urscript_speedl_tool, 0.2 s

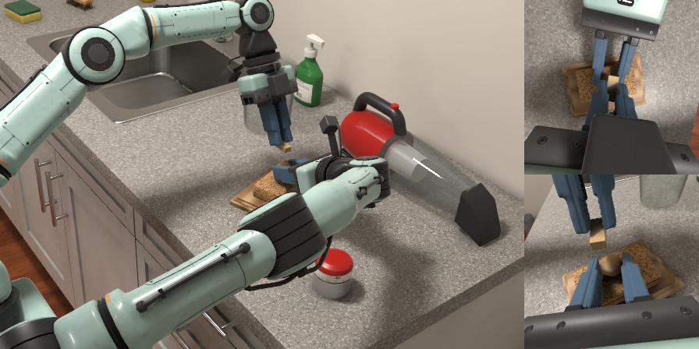R 81 729 1109, -54 42 73, 80 0 59, 28. L 65 668 1125, 28 88 -37, -80 0 -60, 13. Camera 794, 3 56 83, 100 -5 0

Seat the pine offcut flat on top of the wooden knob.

speedl(in_tool([-0.001, 0.001, -0.002, 0.00, 0.00, 0.00]), a=5) # right
rq_move(192) # right
speedl(in_tool([-0.006, -0.008, 0.017, 0.00, 0.00, 0.00]), a=5) # left
rq_move(233) # left
